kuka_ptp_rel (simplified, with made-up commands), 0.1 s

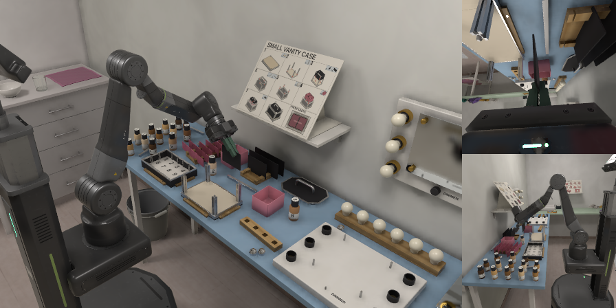R joints -3 30 94 -52 72 120, 529 -181 152, -3 -75 -66, 100 -4 0, 2. Torso joints 245. Base. Camera -386 -1127 908, 60 63 -50, 73 -69 0

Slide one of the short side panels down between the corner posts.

PTP_REL {A1 -0.75, A2 -2.94, A3 2.09, A4 0.20, A5 0.53, A6 -0.59}
GRIP(0.0)
